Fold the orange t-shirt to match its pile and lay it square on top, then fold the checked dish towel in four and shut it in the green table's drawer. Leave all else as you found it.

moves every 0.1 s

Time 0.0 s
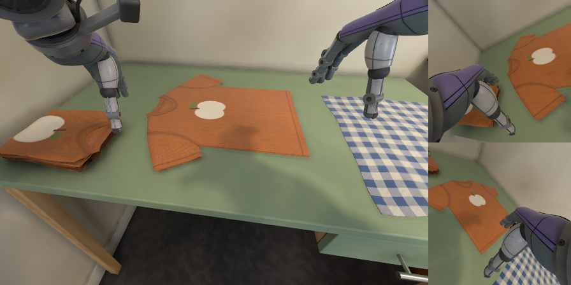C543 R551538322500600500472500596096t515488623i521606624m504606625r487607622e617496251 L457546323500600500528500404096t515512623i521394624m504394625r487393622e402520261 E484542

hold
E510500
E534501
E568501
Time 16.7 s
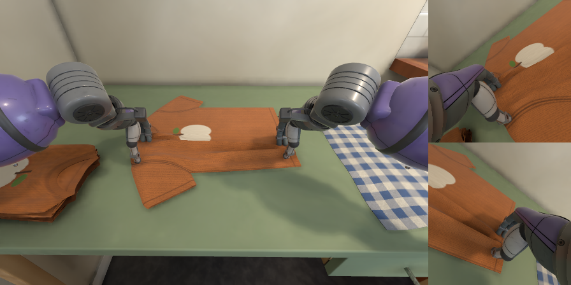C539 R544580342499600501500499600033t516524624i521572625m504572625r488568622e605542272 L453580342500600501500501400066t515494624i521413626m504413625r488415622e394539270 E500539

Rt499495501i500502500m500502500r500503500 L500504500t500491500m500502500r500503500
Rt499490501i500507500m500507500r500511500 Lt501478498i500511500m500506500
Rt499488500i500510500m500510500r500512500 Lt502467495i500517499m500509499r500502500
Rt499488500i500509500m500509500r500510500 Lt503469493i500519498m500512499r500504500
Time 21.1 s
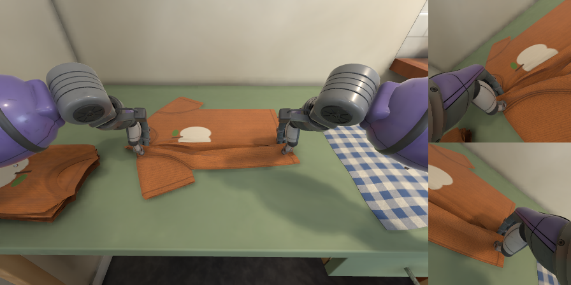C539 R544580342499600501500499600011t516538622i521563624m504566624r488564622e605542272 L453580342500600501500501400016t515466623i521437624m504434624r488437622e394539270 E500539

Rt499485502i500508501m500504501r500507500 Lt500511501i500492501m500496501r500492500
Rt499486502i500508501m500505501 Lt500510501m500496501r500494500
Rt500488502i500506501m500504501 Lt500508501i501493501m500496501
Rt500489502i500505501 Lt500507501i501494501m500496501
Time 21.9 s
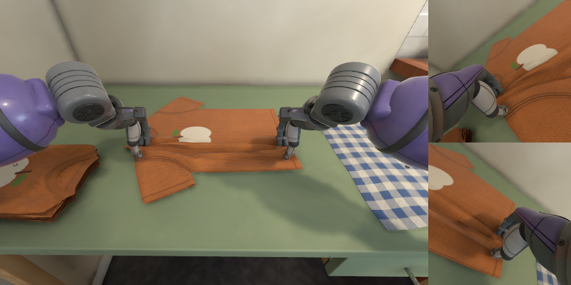C539 R544580342499600501500499600032t515523625i521570626m504570625r488570622e605542272 L453580342500600501500501400032t515477624i521430626m504429625r488430622e394539270 E500539

Rt502526492i500487496m500493498r500496500 Lt502477493i499513497m500507498
R500503500t502521493i500488497m500493498r500497500 Lt502479493i499512497m500507498r500502500
Rt501510496r500496500 Lt501486495i500510497m500506499r500503500
R500503499t500503499i500495499m500498500 L500504499t500494498i500506498
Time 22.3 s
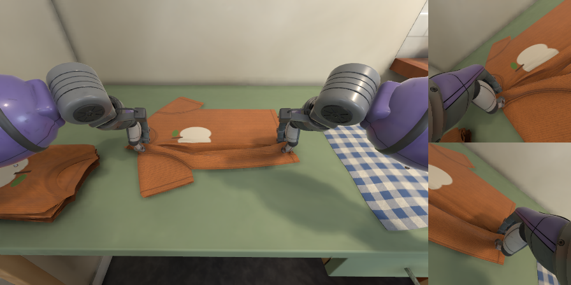C539 R544580342499600500500500600003t516543620i521561623m504563623r488564622e605542272 L453580342500600500500500400004t517457620i520439623m504437623r488436622e394539270 E500539

Rt500499501i500497500m500499501r500497500 Lt500498500i500505499m500502500r500503500
R500504500t500497502i500499501m500500501r500497500 Lt499502501i500503500m500501501r500503500
Rt500496502i500500501 Lt499504502i500502501m500500501
Rt500496502 Lt499504502i500501501r500502500
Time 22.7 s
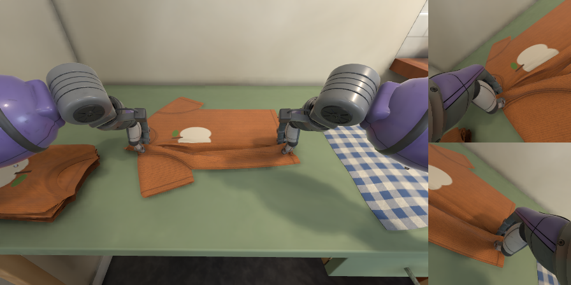C539 R544580342499600501500499600006t516540622i521559624m504562624r488560622e605542272 L453580342500600501500501400006t516460621i520440624m504438624r488440622e394539270 E500539

Rt499496501i500502501m500501501r499500500 L500505500t499504502r500502500
Rt499494502m500500501r500502500 Lt499501501m500501501r500502500
Rt500498501m500502501r500499500 Lt500495499i500504499m500502500
Rt500505499i500498500m500500501 L500505499t500493498i500505499m500503500r500502500
Rt501511497i500495499m500498500 Lt500495499i500504499
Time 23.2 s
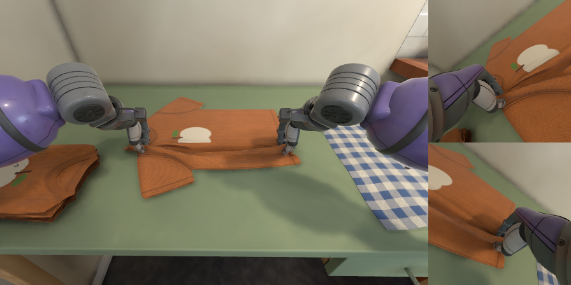C539 R544580342499600501500499600008t516538623i521559624m504562624r488559622e605542272 L453580342500600501500501400005t516461622i520441624m504440624r488442622e394539270 E500539

R500504500t501514495i500493498m500497499r500499500 Lt500494498i500504499r500502500
Rt502518492i499489496m500495498r500498500 Lt501488496i500508498m500504499
Rt502521490i499487495m500494498 L500504499t501483493i500511496m500505498
Rt503523489i499485494m500493498 Lt503475488i500516494m500508497r500501500
Rt503524488i499484494 Lt503474487i499517493r500502500
Rm501493497r500499500 Lm501508497
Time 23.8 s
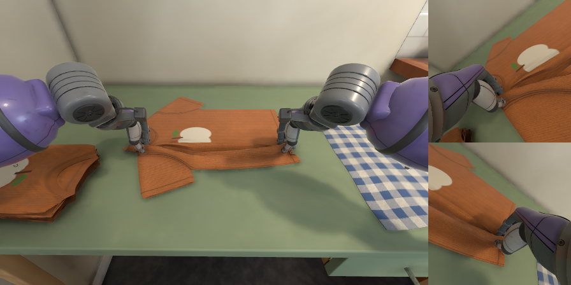C539 R544580342499600501500499600001t516543622i520559624m504560624r488557622e605542272 L453580342500600501500501400002t517459623i521442625m504442624r488444622e394539270 E500539

Rt503524487i500483493m501492497r500498500 Lt502473487i499518493r500502499
Rt504525487i500482493 L499505500
Lt503473486m500508496r500502499
L500505500t502472486i498519492m500509496r500502500
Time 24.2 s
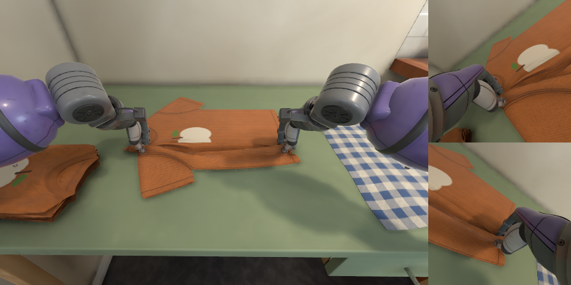C539 R544580342499600501500499600001t516543622i520559625m504559624r488556622e605542272 L453580342500600501500501400002t517459623i522442625m505443624r488445622e394539270 E500539

Rm500491497r500499500
R501505500 L500504500
hold
Rt504526487i500482493
R501505499
hold
Ri500481492m501491496r500499500
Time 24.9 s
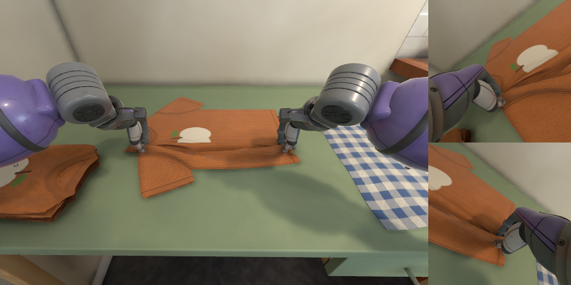C539 R544580342499600501500499600001t516543622i520559625m504559625r488555622e605542272 L454580342500600501500501400002t515459623i518442625m504443624r488446622e394539270 E500539

R500504500t503527486 L499503500
R500501500 L499500500
R499496500498500499500 L499495500
R500489500 L499488501
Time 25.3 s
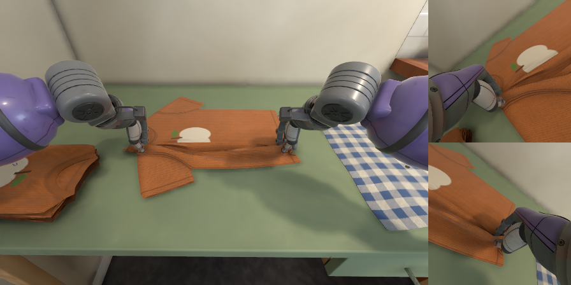C539 R544579342500600500500500600000t517544622i525558625m504559625r488554622e605541272 L453579342500600500500500400002t515459623i518441625m504443624r488446622e394539270 E500539

R500482501 L499482501
R501478500 L500478500
R500477500499500499500r500499500 L500477500
R500475500 L500476500i502520492
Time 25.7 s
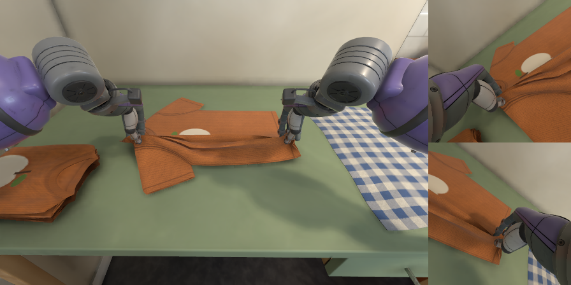C539 R544573342500600499500501600000t517544622i525557625m504559625r488554622e604538274 L453572342500600500500500400002t515459623i518441625m504443624r488446622e394536271 E500539

R500476500500500500500 L500475500
R500476499502500500500 L500476499501500501500
R500476499 L500476499502500501500r500501500
R499476498503500500500e501488500 L500477498503500500500e499488499
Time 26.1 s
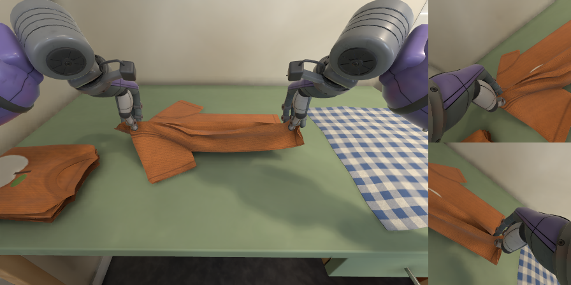C539 R544561342501600500500500600000t517544622i525557625m504559625r488553622e603535275 L453561342499600501500501400002t516459623i519441625m504443624r488446622e395532272 E500539

R500476498504500500500 L500476498503500500500
R500476497504500500500t503526486 L499475498504500500500
R500477497504500500500 L500476497505500500500
R500478497505500500500 L500479497505500500500
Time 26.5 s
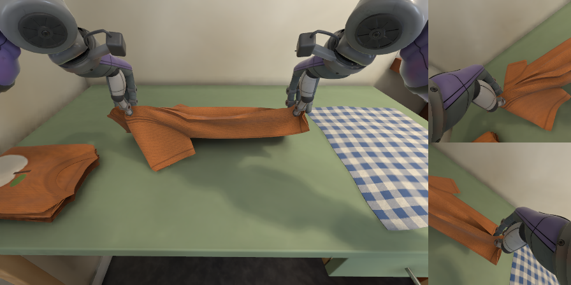C539 R544551341500600506500494600000t517544622i525557625m504559625r488553622e604530274 L453551341499600507500507400002t516459623i519441625m504443624r488447622e395528271 E500539

R501481497505500500500 L500481497505500500500
R500485498504500500500 L500485498504500500500
R500489499503500500500 L500490498
L500495499501500500500
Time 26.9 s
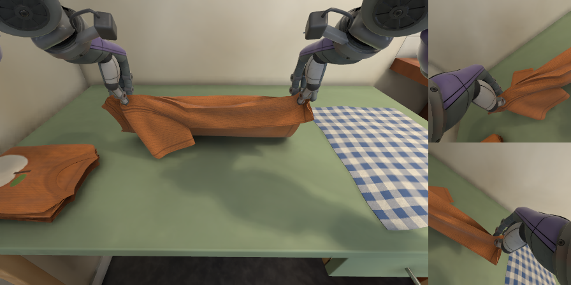C539 R544544340501599512500488599000t517544622i525558625m504559625r488553622e604528274 L453544340499599513500513401002t516459623i519441625m504443624r488447622e394526270 E500539

L500498500
hold
hold
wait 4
R500496498501500500500 L500496498501500499500
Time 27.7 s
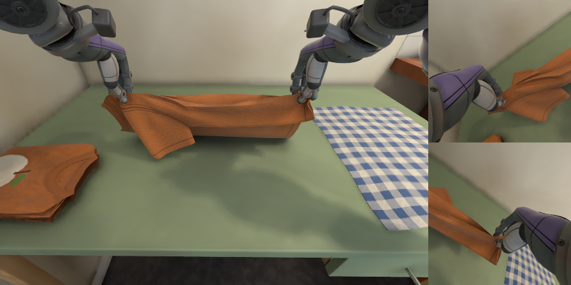C539 R544544340501599513500487599000t517544622i525558625m504559625r488553622e604528274 L453544340499599513500513401002t516459623i519441625m504443624r488447622e394526270 E500539

R500491496 L500491497
R500485494502500500500 L500485494502500500500
R500481493502499500500 L500482493502500500500
R500478491503500500500 L500479491503499500500
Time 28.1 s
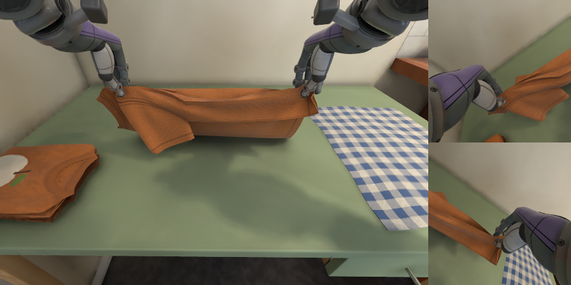C539 R544539338500599515500485599000t517544622i525558625m504559625r488553622e605526273 L453539338500599516500516401001t516459623i519441625m504443624r488447622e394524270 E500539

R500476490503500500500e501487497 L500476490503499500500
R500476489503500500500 L501476489503500500500
R500476489503500500500 L500476489503500500500
R500477488503500500500 L500477488503500500500e499488495
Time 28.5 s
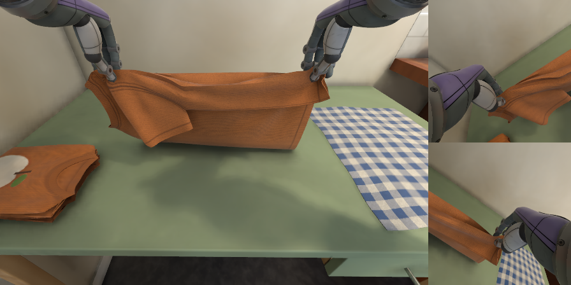C539 R544529334500598520500480598000t517544622i525558625m504559625r488553622e605522272 L454529334500598520501520402001t516459623i519441625m504443624r488447622e393521269 E500539

R499476488503499500500 L500477488502500500500
R500476488503499500500 L500476487502500500500
R500477488503500500500 L500477488503500500500
R500477487503500500500 L500477488503500500500
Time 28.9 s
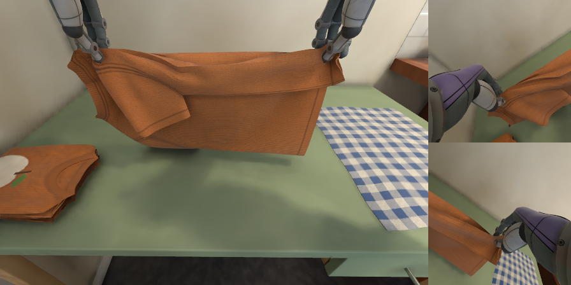C539 R544520329500597524500476597000t517544622i525558625m504559625r488553622e605518271 L454519329500597524501524403001t516458623i519441626m504443624r488447622e393516267 E500539

R499477487503500500500 L500478487503500500500
R500477486502500500500 L500477486503500500500r500501499
R500477486502500500500 L500477486
R500478486503500500500 L500478486502500500500m500509496
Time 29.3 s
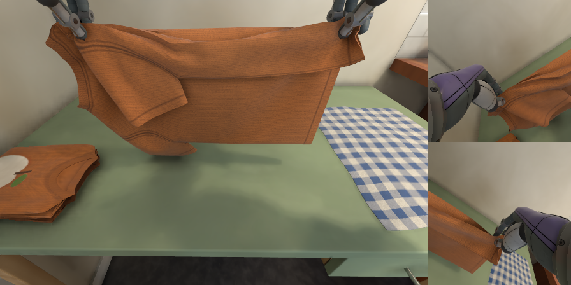C539 R544510324500596528500472596000t517545622i525558625m504559625r488553622e605513271 L454510324500596528501528404001t516458623i519441626m504443624r487447622e394512266 E500539

R500478486503500500500e499486495 L500478485503500500500
R500478484503500500500 L500478484503500500500r500501500e500489495
R500478484502500500500 L500478484503500500500t503472486e500487494
R499480485502500500500 L500480485i501521491e500489495
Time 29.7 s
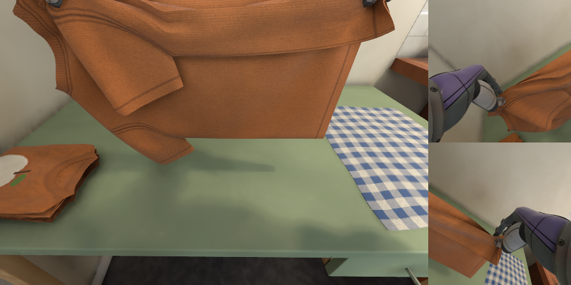C539 R544501317500595532500468595000t517545622i525558625m504559625r488553622e604508269 L454501317500595532501532405001t516458623i519441626m503443625r487447622e394507265 E500539

R500483487502500500500 L500483487502500500500e501490496
R500488490502500500500 L500487490
R500490492 L500490492501500500500i492519492m501510496r500502499
L500495496i491518492
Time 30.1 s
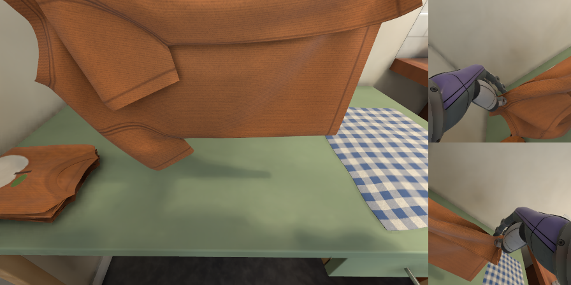C539 R544495313500594534500466594000t517545622i525558625m504559625r488553622e603504268 L454495313500594534500534406001t517459623i525442626m503444625r487447622e395504263 E500539

R500498499 Lt502471485i494520492
Li500521491
L500500500t504471485
Li499521491r500501500
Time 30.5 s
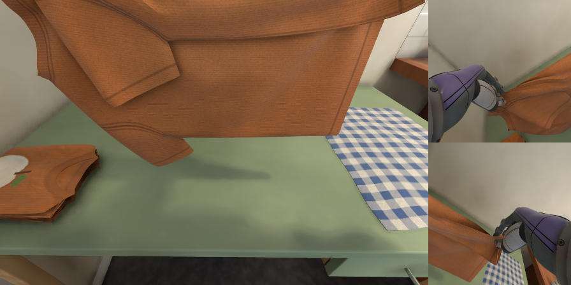C539 R544495313500594534500466594000t517545622i525558625m504559625r488553622e603504268 L454494313500594534500534406001t518459623i526443626m504444625r487448621e395503263 E500539

Lt501470484
Li492519492
L500500500501500500500t501469484i491518492m501510495r501502500
hold
